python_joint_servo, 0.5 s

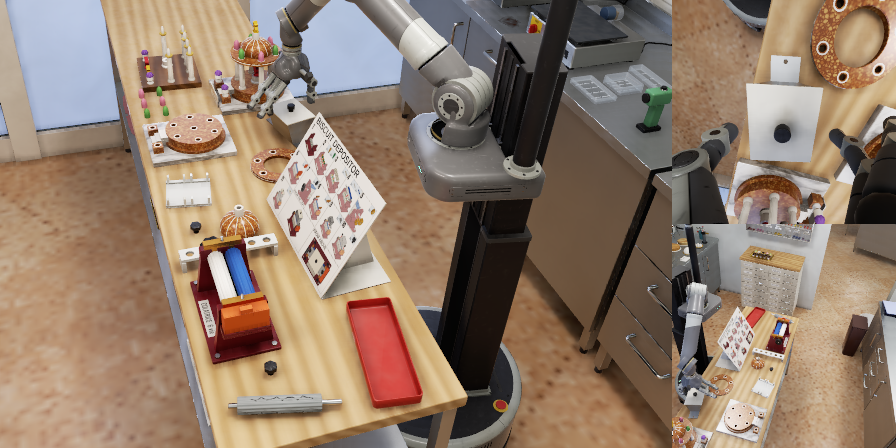R joints 41 52 -20 85 8 54 -110, 425 -511 112, 0 0 -100, 90 44 0, 125, tips 0 -75 176, 30 124 157, 0 73 178, -30 125 157. Torso joints 899. Base. Camera 625 1538 1333, -14 -76 -64, -99 13 5
arm.servo_j([0.712, 0.911, -0.354, 1.485, 0.137, 0.949, -1.920])
arm.gripper.move(0.125)
arm.move_thumb(0.000, -0.075, 0.176)
arm.move_index(0.030, 0.124, 0.157)
arm.move_middle(0.000, 0.073, 0.178)
arm.move_ring(-0.030, 0.125, 0.157)
torso.move(0.899)
base.move(0.000, 0.000, 0.000)

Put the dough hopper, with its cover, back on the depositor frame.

arm.servo_j([0.726, 0.959, -0.335, 1.471, 0.156, 0.906, -1.913])
arm.gripper.move(0.126)
arm.move_middle(0.000, 0.074, 0.178)
arm.move_ring(-0.030, 0.124, 0.157)
